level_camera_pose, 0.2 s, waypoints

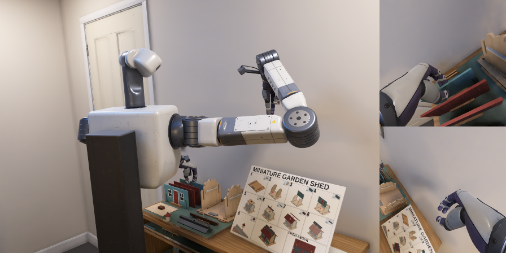R 310 159 1287, 0 100 0, 39 0 92, 14, tips 15 32 124, 23 61 126, 6 61 125, -10 40 66, -21 39 59. L -29 561 1664, 4 100 3, -72 5 -69, 13, tips 15 -32 124, 24 -60 126, 7 -60 125, -10 -40 66, -21 -39 60. Base. Camera 668, -1 15 99, 100 7 0
R577540572500600500539500592014t500500500i500500500m500500500r500500500l500500500 L493640666504600503428505431013t500500500i500500500m500500500r500500500l500500500 B500500500

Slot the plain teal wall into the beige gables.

Ri500501500m500501500l500500499 L493640666504600503428505431002t500494500i500506500m500505500
